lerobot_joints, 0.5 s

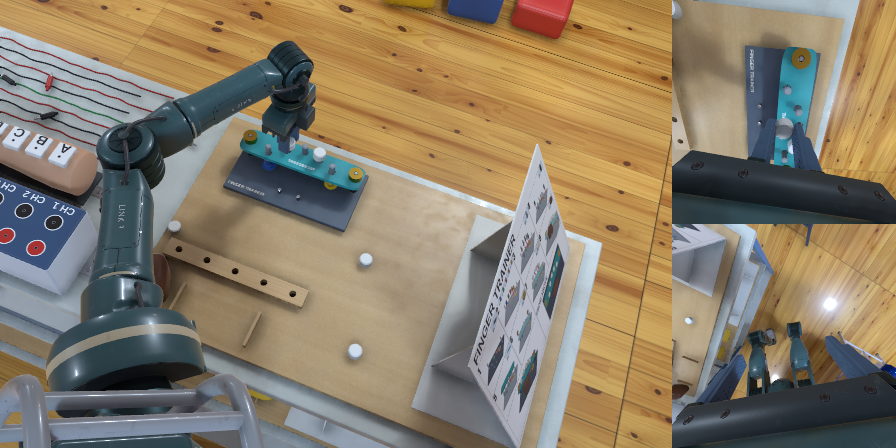R joints 118 37 -88 118 -61 96 -98, 335 -109 328, 0 0 -100, 0 -100 0, 110. L joints 53 81 -51 64 -96 90 -67, 386 652 133, 0 1 -100, 74 67 1, 24. Torso joints 357. Base. Camera 150 -115 1217, 21 45 -87, 95 -31 7
{"right_j1.pos": 118.1, "right_j2.pos": 37.4, "right_j3.pos": -88.1, "right_j4.pos": 117.7, "right_j5.pos": -61.3, "right_j6.pos": 95.9, "right_j7.pos": -97.7, "right_grip.pos": 100, "left_j1.pos": 52.9, "left_j2.pos": 81.0, "left_j3.pos": -50.9, "left_j4.pos": 63.7, "left_j5.pos": -96.3, "left_j6.pos": 89.5, "left_j7.pos": -66.8, "left_grip.pos": 22, "t1.pos": 357.4, "forward.pos": 0.0, "left.pos": 0.0, "turn_left.pos": 0.0}

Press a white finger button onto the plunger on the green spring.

{"right_j1.pos": 118.1, "right_j2.pos": 37.4, "right_j3.pos": -88.1, "right_j4.pos": 117.7, "right_j5.pos": -61.2, "right_j6.pos": 96.0, "right_j7.pos": -97.7, "right_grip.pos": 100, "left_j1.pos": 60.1, "left_j2.pos": 77.8, "left_j3.pos": -54.9, "left_j4.pos": 54.5, "left_j5.pos": -99.1, "left_j6.pos": 90.7, "left_j7.pos": -71.3, "left_grip.pos": 0, "t1.pos": 357.2, "forward.pos": 0.0, "left.pos": -0.1, "turn_left.pos": 0.0}
